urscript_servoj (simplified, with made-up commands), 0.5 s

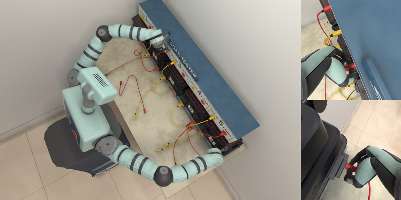R joints 117 86 -117 66 -87 74 -97, 624 -521 51, 35 51 -79, -11 -81 -57, 2, tips 12 28 89, 16 46 91, 5 38 52. L joints 138 53 -101 71 -105 104 -59, 670 141 238, 44 -48 -76, 11 -81 57, 0, tips 12 -31 89, 15 -49 91, 6 -37 53. Torso joints 109. Base. Camera 207 -456 1265, 20 32 -93, 87 -49 2
right: servoj([2.0428, 1.5083, -2.0506, 1.1483, -1.5178, 1.2903, -1.6894])
right: rq_move(250)
right: set_thumb([0.012, 0.028, 0.089])
right: set_index([0.016, 0.046, 0.091])
right: set_middle([0.005, 0.038, 0.052])
left: servoj([2.4127, 0.9198, -1.7630, 1.2337, -1.8312, 1.8140, -1.0347])
left: rq_move(255)
left: set_thumb([0.012, -0.031, 0.089])
left: set_index([0.015, -0.049, 0.091])
left: set_middle([0.006, -0.037, 0.053])
set_torso([0.109])
set_base([0.000, 0.000, 0.0000])

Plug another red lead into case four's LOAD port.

right: servoj([2.0348, 1.4793, -2.0446, 1.1178, -1.5096, 1.2963, -1.6987])
right: rq_move(255)
right: set_thumb([0.017, 0.049, 0.075])
right: set_index([0.021, 0.026, 0.074])
right: set_middle([0.005, 0.038, 0.053])
left: servoj([2.4086, 0.9088, -1.7642, 1.2112, -1.8298, 1.8127, -1.0509])
left: set_thumb([0.018, -0.051, 0.075])
left: set_index([0.020, -0.027, 0.075])
set_base([0.000, 0.000, 0.0007])
